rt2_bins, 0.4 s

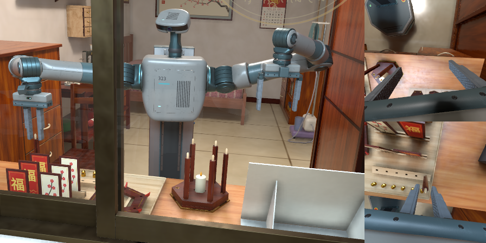R 467 -527 185, 0 1 -100, -20 -98 -1, 32. L 463 377 322, 0 0 -100, 0 100 0, 128. Base. Camera 1818 -70 655, -96 6 -28, 5 100 4

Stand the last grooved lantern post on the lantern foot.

0 128 128 114 128 128 128 192 128 128 128 128 128 128 0 128 128 128
